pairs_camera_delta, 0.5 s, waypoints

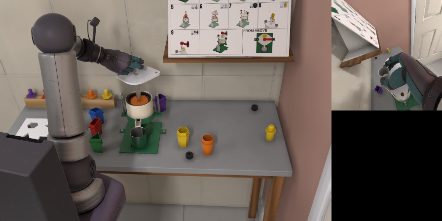R -111 -176 1295, 50 8 86, 81 31 -49, 30, tips 16 23 124, 24 69 126, 6 68 124, -10 43 56, -22 42 51. Base. Camera 952, -5 -79 -61

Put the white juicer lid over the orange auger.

position x=+1 y=+10 z=+9 rotation rx=-5.0 ry=-0.5 rz=+3.6 grip=-15 thumb thumb_x=+3 thumb_y=+26 thumb_z=-8 index index_x=-2 index_y=-15 index_z=-4 middle middle_x=+0 middle_y=-9 middle_z=-3 ring ring_x=+0 ring_y=+0 ring_z=+0 little little_x=+1 little_y=-1 little_z=+1
